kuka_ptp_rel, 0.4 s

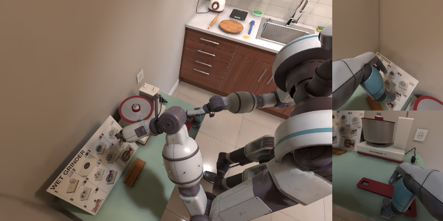R joints -13 28 -15 126 13 -50 44, 399 -136 7, 5 41 -91, 99 -11 0, 32, tips 23 22 137, 24 95 139, 8 54 93. L joints 33 25 -18 132 -1 -106 88, 636 213 364, 49 -30 -82, -55 -84 -2, 45, tips 21 -13 153, 21 -103 155, 9 -54 93. Torso joints 551. Base. Camera 384 512 1030, 16 -56 -81, -94 -34 4

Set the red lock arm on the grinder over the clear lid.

R: PTP_REL {A1 0.37, A2 -0.18, A3 -0.18, A4 -0.51, A5 0.00, A6 0.14, A7 -0.10}
R: GRIP(32.7)
L: GRIP(45.1)
